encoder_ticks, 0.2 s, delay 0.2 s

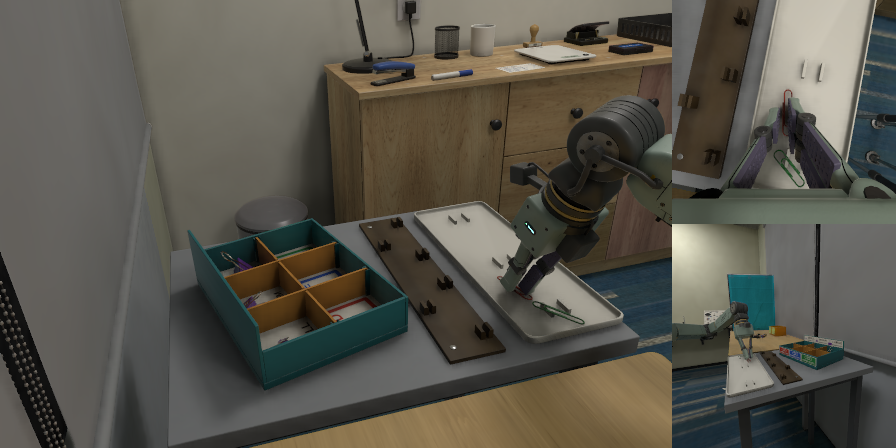R joints -66 80 70 129 78 87 17, 606 -71 30, 7 -43 -90, -99 -17 0, 10. Torso joints 489. Base. Camera 991 464 441, -23 -86 -46, -96 28 -5
1297,2954,2846,3516,2931,3042,2240,10,489,0,0,2048

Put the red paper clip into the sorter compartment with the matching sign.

1290,2953,2844,3531,2928,3042,2231,10,489,0,0,2048
